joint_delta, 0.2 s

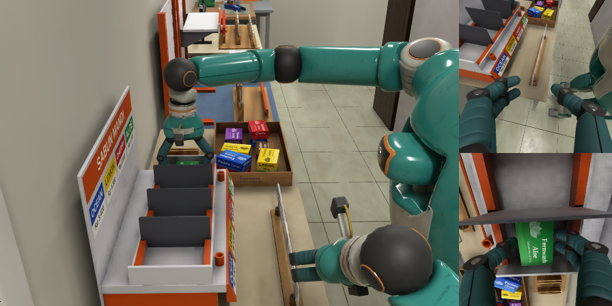R joints 80 51 -55 77 80 -97 41, 561 -233 138, 0 -1 -100, 100 0 0, 57, tips 0 -37 146, 12 37 146, -12 37 147. L joints 19 63 5 137 -78 74 -117, 319 166 203, 13 -74 -66, -98 -17 1, 49, tips 0 34 146, 12 -33 147, -12 -33 147. Torso joints 470. Base. Camera 462 712 683, 0 -88 -47, -100 1 -1

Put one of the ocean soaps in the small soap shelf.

R500500500500500500500515t500492500i500507500m500507500 L500500500500500500500501t500501500i500499500m500499500 B500500500
